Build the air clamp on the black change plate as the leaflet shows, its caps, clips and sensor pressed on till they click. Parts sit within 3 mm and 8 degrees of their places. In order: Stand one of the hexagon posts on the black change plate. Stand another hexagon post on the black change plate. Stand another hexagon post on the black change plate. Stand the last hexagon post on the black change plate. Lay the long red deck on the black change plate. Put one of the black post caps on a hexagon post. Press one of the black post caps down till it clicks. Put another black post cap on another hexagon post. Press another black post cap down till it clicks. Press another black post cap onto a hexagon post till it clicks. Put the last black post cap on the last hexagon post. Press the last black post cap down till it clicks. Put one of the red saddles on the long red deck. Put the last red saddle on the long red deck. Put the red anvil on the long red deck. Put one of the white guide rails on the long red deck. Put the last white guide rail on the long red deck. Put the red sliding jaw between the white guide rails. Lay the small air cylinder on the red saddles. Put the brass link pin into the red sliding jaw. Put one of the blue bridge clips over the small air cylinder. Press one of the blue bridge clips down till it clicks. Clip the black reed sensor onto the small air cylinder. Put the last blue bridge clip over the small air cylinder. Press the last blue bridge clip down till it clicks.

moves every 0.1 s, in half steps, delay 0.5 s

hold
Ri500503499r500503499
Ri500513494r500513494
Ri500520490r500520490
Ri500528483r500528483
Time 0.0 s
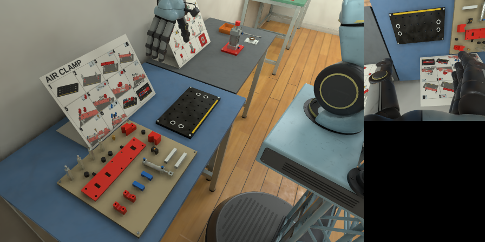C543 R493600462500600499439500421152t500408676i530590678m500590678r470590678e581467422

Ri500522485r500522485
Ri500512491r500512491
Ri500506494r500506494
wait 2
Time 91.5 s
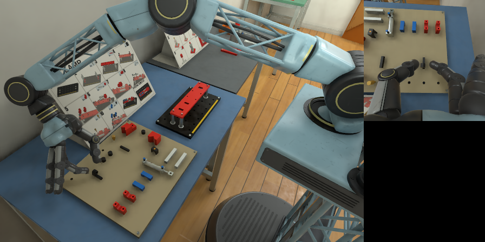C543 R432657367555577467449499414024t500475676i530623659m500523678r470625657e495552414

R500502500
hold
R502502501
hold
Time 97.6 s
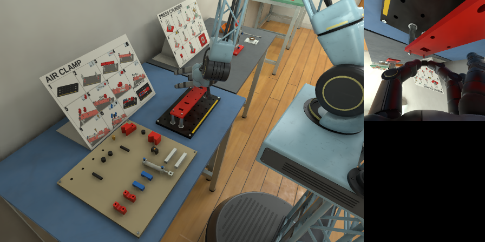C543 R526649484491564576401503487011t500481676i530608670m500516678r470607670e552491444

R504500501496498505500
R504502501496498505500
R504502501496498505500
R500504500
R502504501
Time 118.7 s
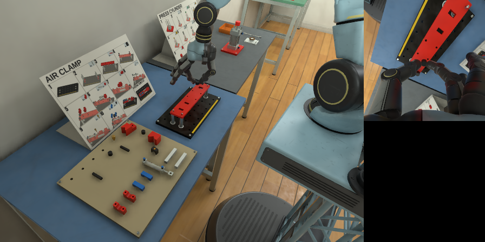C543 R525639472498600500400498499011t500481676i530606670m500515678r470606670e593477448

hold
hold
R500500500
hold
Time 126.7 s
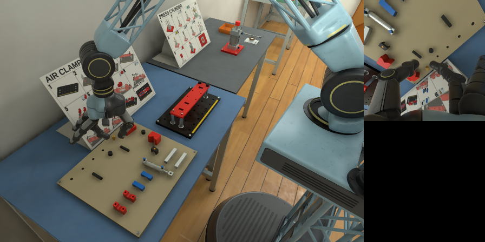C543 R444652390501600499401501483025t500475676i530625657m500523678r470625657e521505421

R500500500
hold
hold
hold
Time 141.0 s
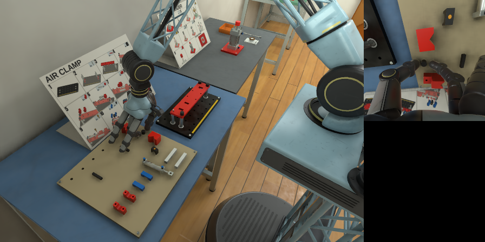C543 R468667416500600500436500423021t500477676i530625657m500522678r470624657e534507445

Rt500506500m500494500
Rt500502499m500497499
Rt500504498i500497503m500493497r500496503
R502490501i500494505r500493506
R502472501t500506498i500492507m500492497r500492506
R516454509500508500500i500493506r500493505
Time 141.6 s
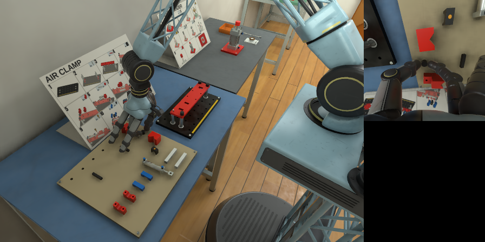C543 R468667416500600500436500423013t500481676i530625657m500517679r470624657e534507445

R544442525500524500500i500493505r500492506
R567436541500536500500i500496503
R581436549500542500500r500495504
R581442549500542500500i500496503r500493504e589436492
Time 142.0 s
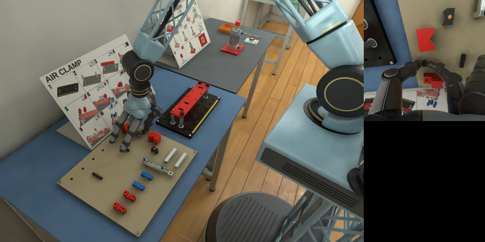C543 R468665416500600500436500423011t500481676i530621660m500516678r470620661e536505445

R575448544498540499500
R564464538498534499500i500497502
R552488531500524497500
R532508521500514497500
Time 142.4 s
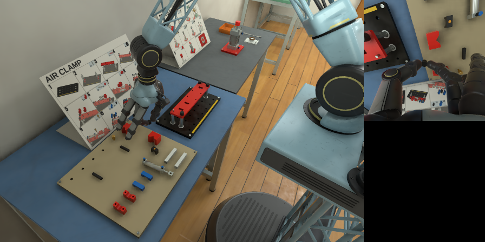C543 R479652422499600500423500437011t500482676i530614666m500516678r470612667e551491443

R514522511i500499500
R503520502501502498500
R498512499i500498501
R498504499500500500500i500496502
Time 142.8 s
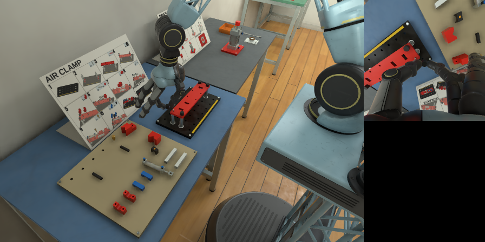C543 R494643431499600500408499461011t500482676i530610669m500516678r470605671e565481440

hold
hold
hold
hold
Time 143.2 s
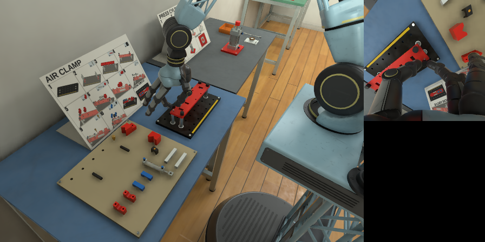C543 R497647433500600500406500465011t500482676i530609669m500516678r470605671e563483441

hold
hold
R500502500500500497500
R500504500499500494500
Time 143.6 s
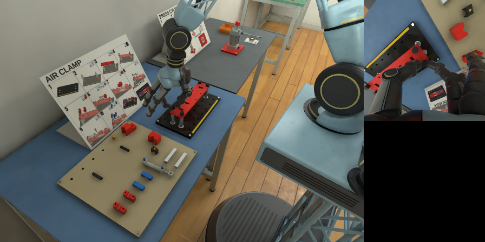C543 R497647433500600500406500465011t500482676i530605671m500516678r470605671e563483441

R500506500
R502506501
R502508501
R500510500
R500512500
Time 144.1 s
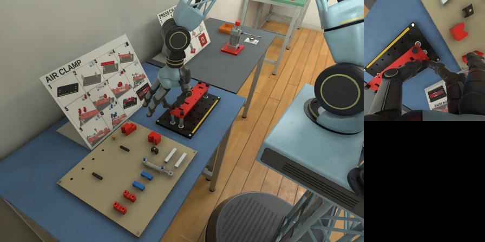C543 R497647433501600500406501465011t500482676i530605671m500516678r470605671e563483442

R500512500
R500510500
R500508500
R500500500
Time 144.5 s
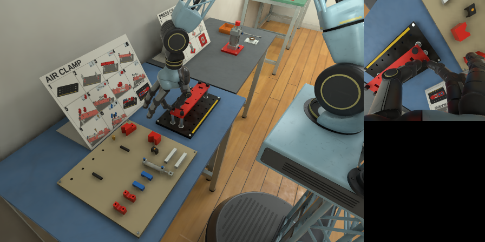C543 R497649433502600500406502465011t500482676i530605671m500516678r470605671e562484442

R500498500
hold
hold
hold
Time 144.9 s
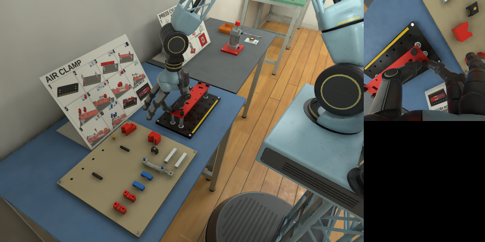C543 R497651433502600500406502465011t500482676i530605671m500516678r470605671e560486443

hold
Rt500504499m500495499
Rt500501500m500498500
Rt500499500m500501500
hold
Rt500499500
Rt500499500m500501500
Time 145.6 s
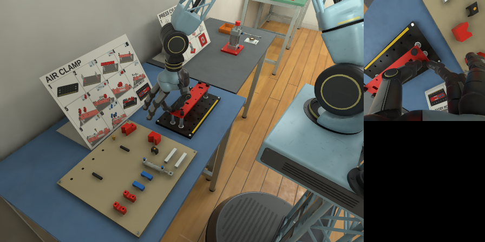C543 R497651433502600500406502465011t500482676i530605671m500516678r470605671e560486443

Rt500496500m500504500
Rt500495500
Rt500497500i500504498r500504498
Ri500511493m500501500r500511493
R500498500i500513491r500515490
R500490500i500513490r500512491
R500484500500500503500t500503499i500511491m500497499r500510492
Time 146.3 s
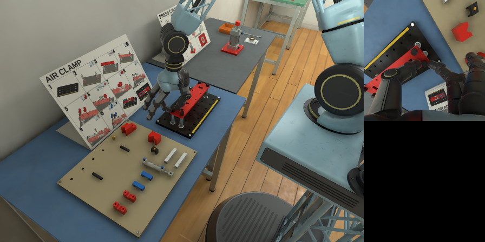C543 R497651433502600500406502465016t500480676i530605671m500519679r470605671e560486443

R501484498499500504500t500506499i500507494m500494499
R500488500498500503500
R499494502t500505500m500495500
Rt500504500m500496500
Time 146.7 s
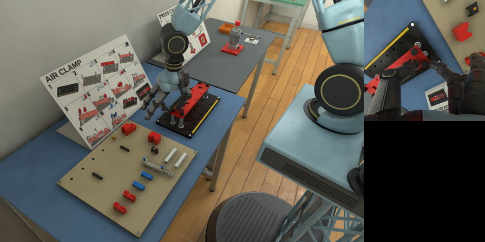C543 R497650433502600500406502465021t500477676i530616664m500521679r470617663e560485443

R498504499t500504500m500496500
R500508500t500504500m500495500
R500510500t500504500m500496500
R500510500t500504500m500496500
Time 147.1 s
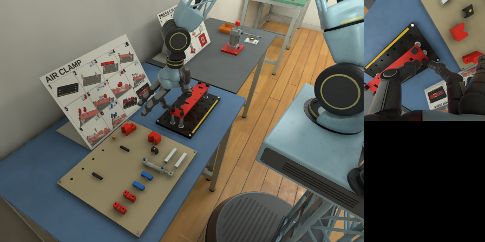C543 R497647433500600499406500465013t500481676i530624657m500517678r470624657e563484442

R500512500t500504498i500499501m500493497
R500516500i500497503r500497503
R500518500i500496503r500495504
R503518500i500495504r500494505
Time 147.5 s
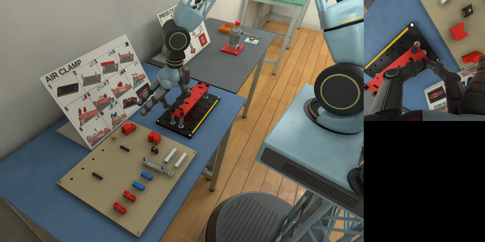C543 R496648433500600499406500465002t500486676i530624657m500512678r470624657e562484443

Ri500495504
hold
Rr500498501
hold
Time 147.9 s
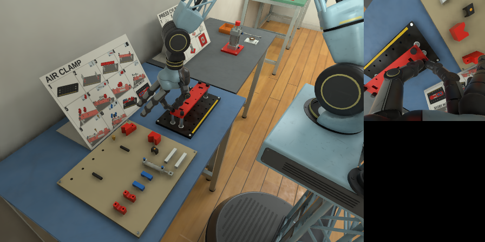C543 R496649433500600499406500465001t500486675i530623658m500510677r470623658e561485443

R502512501t500503499m500496499
R502494501t500501500m500499500r500501499
R499474492500504500500t500499500m500501500
R487458458500514500500
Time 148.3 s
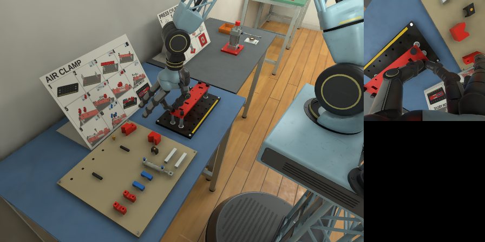C543 R496649433500600499406500465001t500486675i530617663m500511676r470617663e561485443

R473454422500524500500t500494501i500504497m500506501r500504498e496472452
R465476404500526500500t500491501i500505496m500510501r500505497e475486454
R465500401500528500500t500488501i500506496m500513501r500505496e455498454
R465510401500528500500t500487501i500504497m500513501
R464512398500528500500t500487500i500503498m500513500r500502498
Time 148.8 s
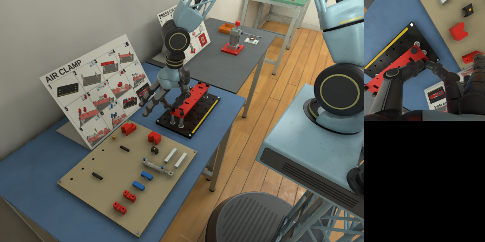C543 R496647433500600499406500466000t500487675i530617663m500510676r470617662e563483441

R464512398500528500500t500488500m500511500r500504496
R464510398499528502500
R463510397499528502500
R464510395500528500500i500501499r500505496
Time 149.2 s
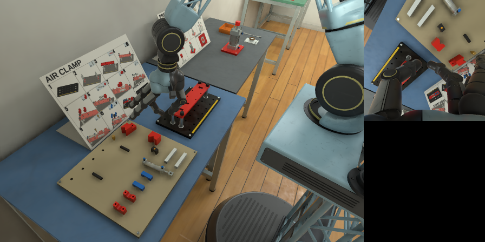C543 R489642411500600499401500487021t500477676i530623659m500521678r470622659e555480427

R462512394500528500500e453518437
R463512390499530502500r500503497e455520436
R461512388499530502500i500502498
R461516388499530502500
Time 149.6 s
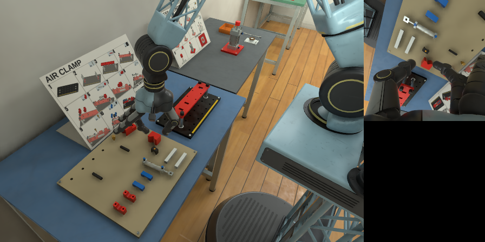C543 R482644392500600500400500506044t500465676i530624658m500533678r470622660e546481417

R467528408500526500500
R476536432500522500500
R488536463499512502500
R497532488499504502500
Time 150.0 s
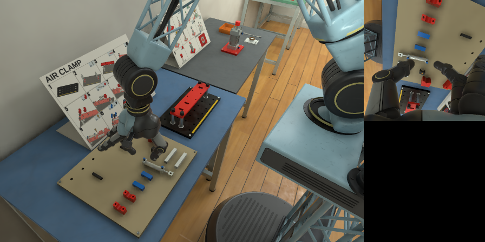C543 R474647369500600500404500529047t500463676i530623659m500534678r470625656e535485402

R500520497
hold
hold
R500500503
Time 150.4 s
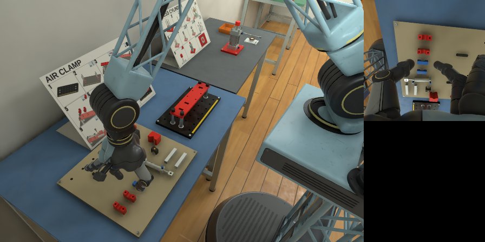C543 R466653348501600500412501548047t500463676i530623659m500534678r470625656e525492387

hold
hold
hold
R502512501
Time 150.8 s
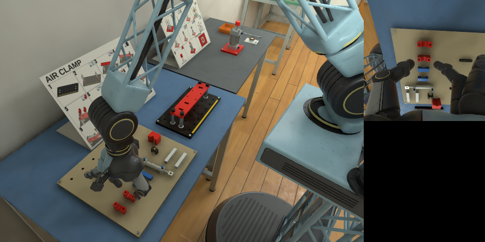C543 R466657346501600500413501549047t500463676i530623659m500534678r470625656e522494385

R502526501
R500532500502502501500
R500530500
R500524500500500500500
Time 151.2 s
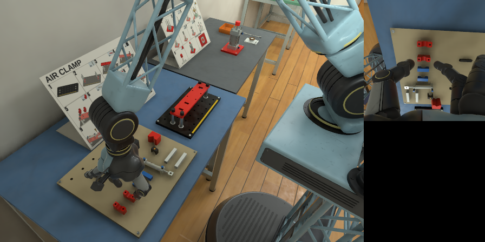C543 R466658347500600500413500549047t500463676i530623659m500534678r470625656e522494385

R499516502t500502500i500502498m500499500
R502510501m500497500r500499501
R503506500t500506498i500499501m500491498r500494505
Rt500503500i500503498m500498500r500500501
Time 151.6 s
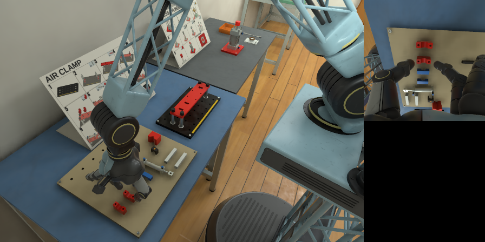C543 R466662347500600500413500550047t500463676i530623659m500534678r470625656e520497384

Rt500505500m500497500
R500500500t500499501m500498501
Rm500497501
Rt500501500m500500501
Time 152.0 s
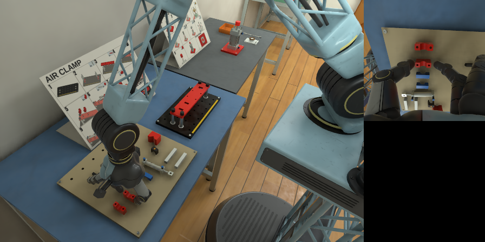C543 R466666347500600500413500550044t500464676i530622659m500532678r470625657e517499382

Rt500508498i500499500m500492497r500497502
Rt500514496i500495504m500483494r500493506
R500498500t500516495i500492507m500478491r500492506
R500480500i500493506m500479493r500492506e509490512
R502460507t500515496i500494504m500478493r500492506
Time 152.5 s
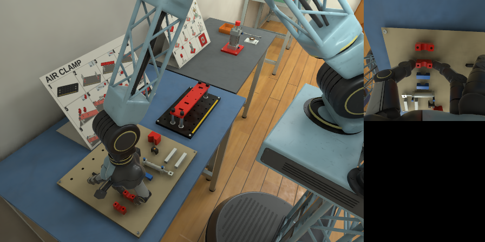C543 R466667347500600500413500550038t500466676i530623658m500528678r470624657e517500382

R516446535i500495504r500492505
R531444566i500497502r500492505
R543456595m500477492r500492505
R550470613r500492504
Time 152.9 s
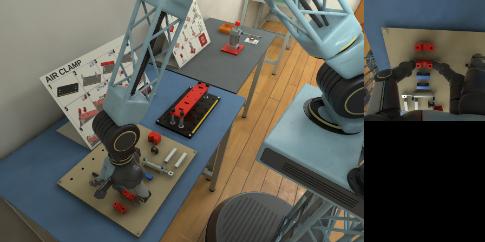C543 R466666347500600500413500550034t500469675i530615665m500527677r470617663e517500382

R552476617i500498501r500492504e555466574
R554476618r500493504
R553476620i500497502
R552478617i500496502r500496503
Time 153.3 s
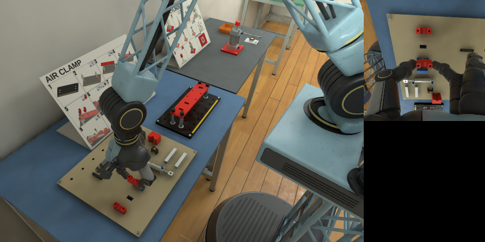C543 R470655356500600500413500550034t500470675i530608670m500527678r470608669e525491389

R550478613
R550478613i500498501r500497501
R552478614i500497501e556474525
R551478616e550474503
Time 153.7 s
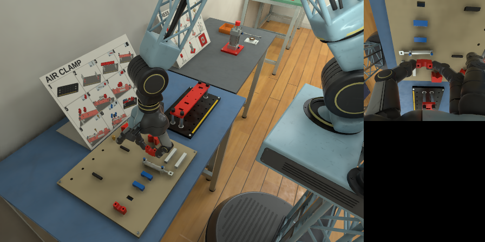C543 R483649385499600500413500550034t500470675i530606671m500527678r470599674e541481407

R550476613e550478510
R550476613i500496502
R550482610
R546490602i500495502
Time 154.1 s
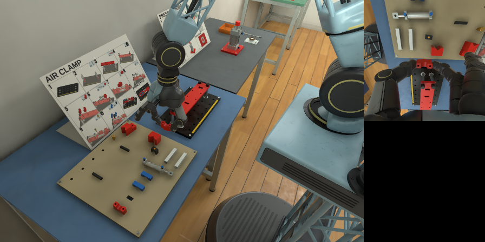C543 R494644410500600500413500550034t500470675i530602673m500527678r470595676e555476416

R535510579
R525530556
R513538530
R503534510
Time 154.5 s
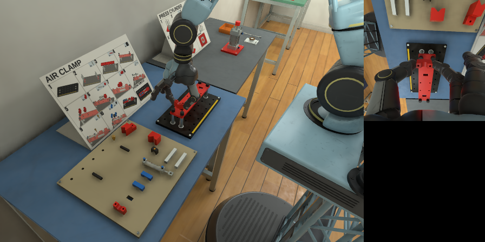C543 R505639434500600499413500550034t500470675i530598675m500527678r470595676e566472422

R500522500
hold
R500502500
hold
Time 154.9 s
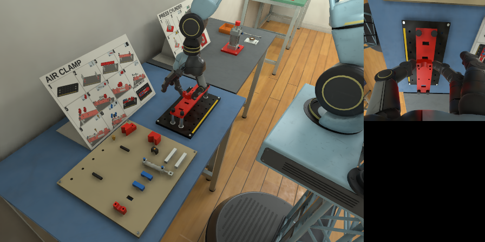C543 R511643447500600499413500550034t500470675i530594676m500527678r470595676e568474428

hold
hold
hold
hold
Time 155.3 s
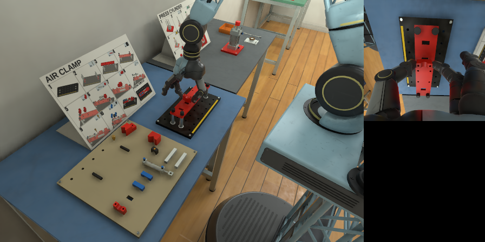C543 R511647448500600500413500550034t500470675i530594676m500527678r470595676e565477431

R500502500499500502500
R499504502
R499506502499500502500
R498506499
R501508498
R500508500
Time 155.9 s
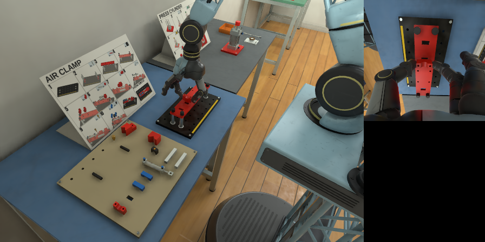C543 R511647448500600500413500550034t500470675i530594676m500527678r470595676e565477430

R500510500
R500510500
R500510500
R500508500
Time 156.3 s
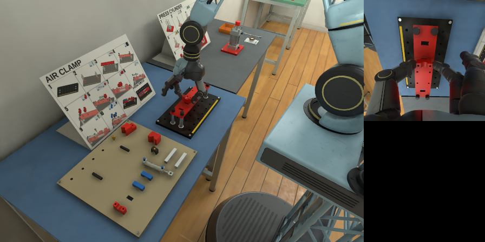C543 R510648448499600499413500550034t500470675i530594676m500527678r470595676e564477432

hold
R500500500
hold
hold
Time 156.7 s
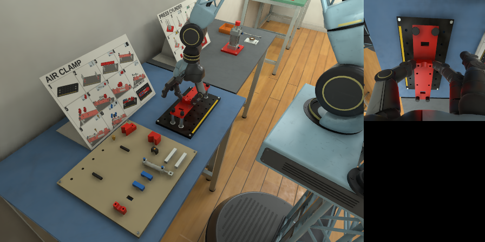C543 R510651448499600499413500550034t500470675i530594676m500527678r470595676e562479433

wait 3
Rt500511497m500483495
Rt500504499m500494499
Rt500499500m500501500
hold
Rt500499500
Rt500499500m500501500
Rt500497500m500502500
hold
hold
R500496500t500497500i500514493m500504500r500513493
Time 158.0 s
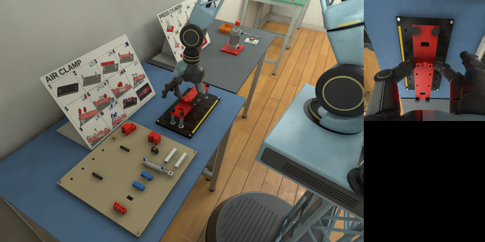C543 R510651448499600499413500550039t500467675i530594676m500530678r470595676e562479433

R500490500i500517491r500517491
R501474498i500517490r500521488
R499460494i500516489r500517488
R486448465i500514489r500513490
R469448429i500510492
R455472404i500506495r500505496e489486452
R449498392e466500462
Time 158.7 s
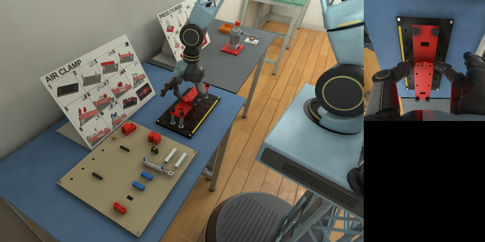C543 R510650448499600499413500550046t500464675i530608670m500534678r470608669e564477432

R447512388e452508461
R447512385e448510456
R447510380e449512452
R447512380e448514449
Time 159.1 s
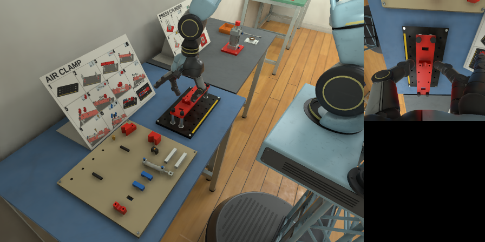C543 R506639437499600499413499550048t500463675i530623659m500534678r470623658e566472422

R446512379500498500500e445518446
R443512377
R444512375
R445512374
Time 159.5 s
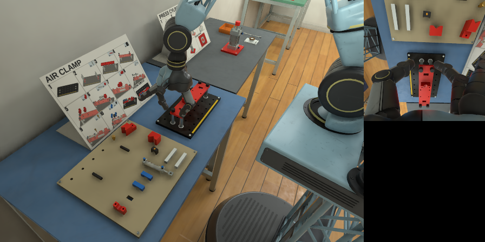C543 R496641416499600500413500550048t500463675i530625657m500534678r470625657e558474415

R444512375
R442512374
R445512376
R448512383
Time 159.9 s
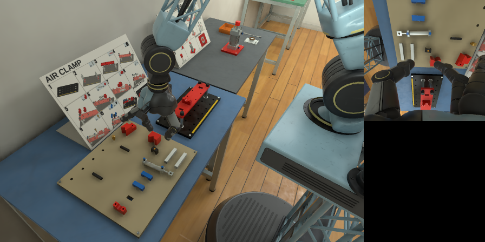C543 R482644386500600500413500549048t500463675i530625657m500534678r470625657e543478399

R456520399500500500500e455540454
R466532422e456542462
R478538453e464536471
R490536477e476526482
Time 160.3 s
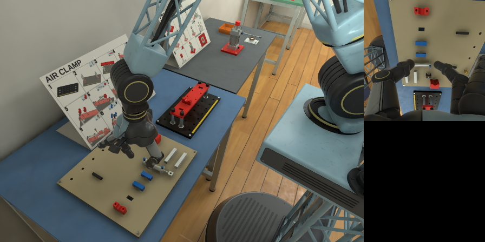C543 R470647358500600500413500549048t500463675i530625657m500534678r470625657e532485384

R498526493e486514492
R499512502e494506498
R502504501
hold
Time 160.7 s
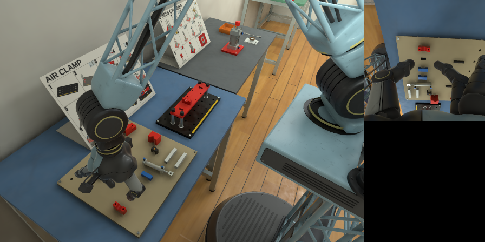C543 R462651340501600501413500550048t500463675i530625657m500534678r470625657e525492376

hold
hold
hold
hold
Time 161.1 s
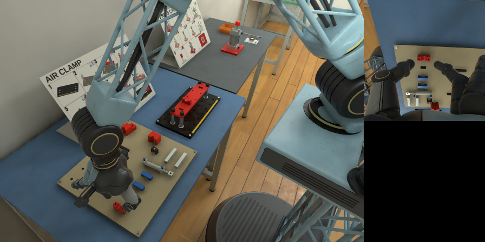C543 R460657337501600501413500549048t500463675i530625657m500534678r470625657e521496374

R500512503498500499500
R500526503
R499534502
R500530500
R501524498
R500518500499502502500t500501500m500499500
